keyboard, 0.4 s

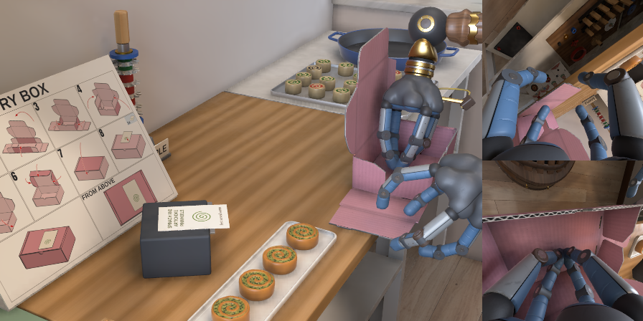R 325 623 1283, -20 91 -36, -93 -29 -21, 0, tips 0 -7 179, 9 3 180, 0 12 180, -9 2 179. L 283 621 1026, -63 71 32, -40 6 -92, 90, tips 0 54 179, 55 0 179, 0 -55 179, -55 0 179. Base. Camera 647, 0 43 90, 100 1 0

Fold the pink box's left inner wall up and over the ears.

L> a1 f1 w1 x1
